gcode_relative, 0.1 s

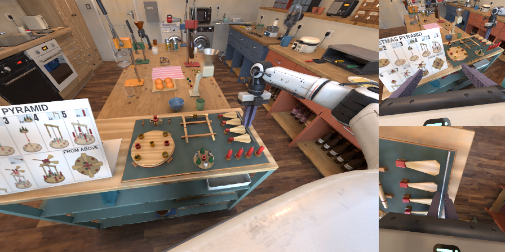R 464 -460 34, -21 4 -98, -23 -97 0, 14. L 306 345 261, 65 -51 -56, -54 -83 12, 128. Base. Head -21 47. Camera 145 -28 497, 64 -24 -73, -35 -94 0

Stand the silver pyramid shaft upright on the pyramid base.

T1 G91 G1 X-0.5 Y0.0 Z-0.7 A0.0 B0.0 C0.0 S0.3
